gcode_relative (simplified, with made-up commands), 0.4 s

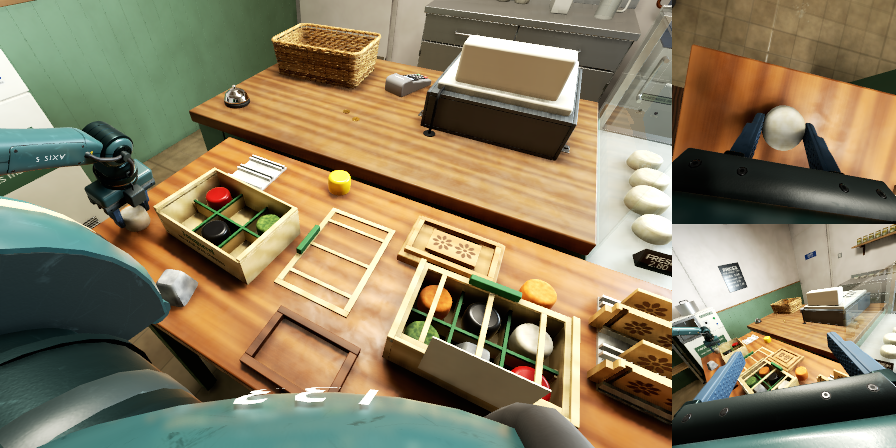R 379 -343 1208, 63 77 -7, 77 -63 -5, 110. L 324 693 897, 0 33 -94, 100 1 0, 52. Base. Head 30 46. Camera 99 40 1399, 60 35 -72, 50 -87 0

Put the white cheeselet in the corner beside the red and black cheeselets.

T2 G91 G1 X11.8 Y-25.3 Z71.8 A0.0 B0.0 C7.8 S48.6
